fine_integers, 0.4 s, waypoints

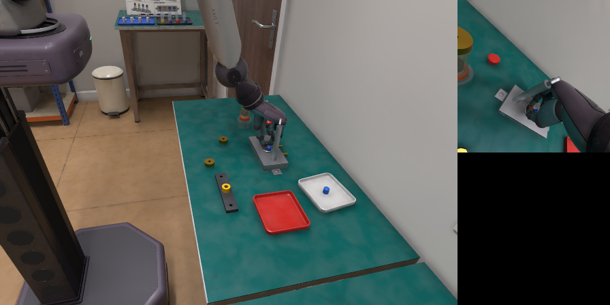R 587 -56 40, 0 -9 -100, 100 0 0, 2, tips 15 35 124, 16 59 126, 6 44 69, -10 40 61, -21 39 55. Base. Camera 306 -677 485, 21 78 -59, 97 -23 5
58731,-5630,4035,21779,21739,-904,177,1520,3464,12401,1564,5886,12581,632,4395,6865,-986,4002,6057,-2107,3939,5470,0,0,0

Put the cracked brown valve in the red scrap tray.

58647,-5693,7074,21798,21753,-950,22,1607,4177,12211,1684,5164,12319,631,4392,6608,-984,4100,5812,-2116,4040,5235,-3,10,-1
